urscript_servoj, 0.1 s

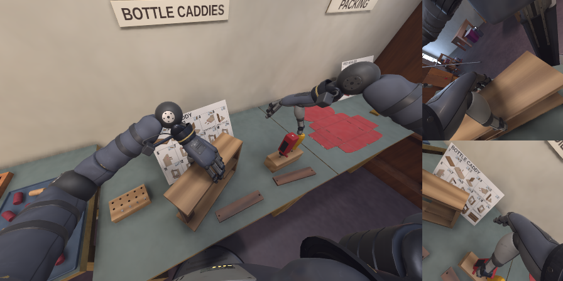R joints 93 87 -81 115 95 -64 0, 470 -361 316, 0 0 -100, 88 48 0, 96, tips 15 -19 120, 21 108 123, 4 113 122, -13 113 118, -28 110 99. L joints 62 16 -60 102 97 -91 -60, 382 -46 228, 6 -9 -99, 75 67 -2, 95, tips 15 10 123, 20 -99 125, 4 -100 126, -13 -100 122, -28 -96 106. Torso joints 744. Base. Head -12 47. Camera 128 -17 655, 67 -14 -73, -21 -98 0
servoj([1.6261, 1.5122, -1.4126, 2.0064, 1.6636, -1.1125, 0.0044]) # right
rq_move(0) # right
set_thumb([0.015, -0.019, 0.120]) # right
set_index([0.021, 0.108, 0.123]) # right
set_middle([0.004, 0.113, 0.122]) # right
set_ring([-0.013, 0.113, 0.118]) # right
set_little([-0.028, 0.110, 0.099]) # right
servoj([1.0807, 0.2804, -1.0518, 1.7821, 1.6913, -1.5826, -1.0405]) # left
rq_move(3) # left
set_thumb([0.015, 0.010, 0.123]) # left
set_index([0.020, -0.099, 0.125]) # left
set_middle([0.004, -0.100, 0.126]) # left
set_ring([-0.013, -0.100, 0.122]) # left
set_little([-0.028, -0.096, 0.106]) # left
set_torso([0.744])
set_base([0.000, 0.000, 0.0000])
set_head([-0.2083, 0.8202])

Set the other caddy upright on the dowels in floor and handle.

set_index([0.021, 0.112, 0.121]) # right
set_ring([-0.013, 0.112, 0.119]) # right
set_little([-0.029, 0.110, 0.098]) # right
servoj([1.0807, 0.2793, -1.0522, 1.7798, 1.6908, -1.5829, -1.0416]) # left
rq_move(42) # left
set_thumb([0.016, -0.025, 0.125]) # left
set_index([0.021, -0.077, 0.127]) # left
set_middle([0.004, -0.090, 0.126]) # left
set_ring([-0.012, -0.095, 0.123]) # left
set_base([0.000, 0.000, -0.0001])
